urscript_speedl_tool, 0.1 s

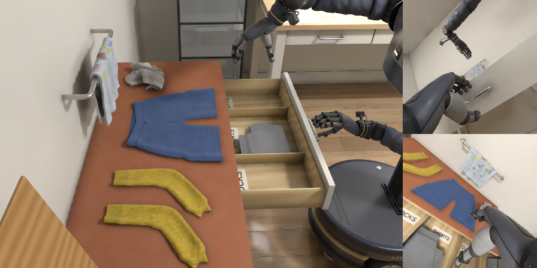R 172 600 1121, 0 100 0, -100 0 -3, 96, tips 15 -12 123, 21 106 124, 4 106 125, -13 107 122, -28 104 102. L 436 883 1118, -90 44 -4, 44 90 1, 56, tips 15 -12 125, 21 -85 126, 4 -81 125, -13 -81 122, -27 -84 109. Base. Camera 1550, 0 63 77, 100 0 0

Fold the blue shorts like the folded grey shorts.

speedl(in_tool([0.000, 0.000, 0.000, 0.00, 0.00, 0.00]), a=5) # right
rq_move(0) # right
set_thumb([0.000, 0.000, 0.000]) # right
set_index([0.000, 0.000, 0.000]) # right
set_middle([0.000, 0.000, 0.000]) # right
set_ring([0.000, 0.000, 0.000]) # right
set_little([0.000, 0.000, 0.000]) # right
speedl(in_tool([-0.063, -0.105, -0.071, -0.03, -0.42, -0.09]), a=5) # left
rq_move(106) # left
set_thumb([0.000, 0.000, 0.000]) # left
set_index([0.000, 0.000, 0.000]) # left
set_middle([0.000, 0.000, 0.000]) # left
set_ring([0.000, 0.000, 0.000]) # left
set_little([0.000, 0.000, 0.000]) # left
set_base([0.000, 0.000, 0.00])
